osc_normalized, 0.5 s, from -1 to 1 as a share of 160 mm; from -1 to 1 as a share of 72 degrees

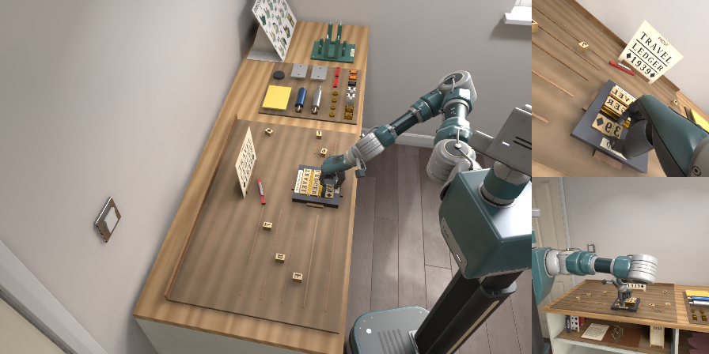R 287 -414 906, 2 3 -100, 93 -36 1, 13, tips 15 26 124, 15 65 125, 7 44 67, -10 42 59, -22 40 54. Base. Camera 623 488 2030, -8 -65 -75, -99 14 -2

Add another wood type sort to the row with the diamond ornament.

[0.000, 0.006, -0.001, 0.000, 0.000, 0.000, 0.65, -0.006, -0.055, 0.010, -0.005, 0.055, 0.006, 0.000, 0.000, 0.000, 0.000, 0.000, 0.000, 0.000, 0.000, 0.000, 0.000, 0.000, 0.000]
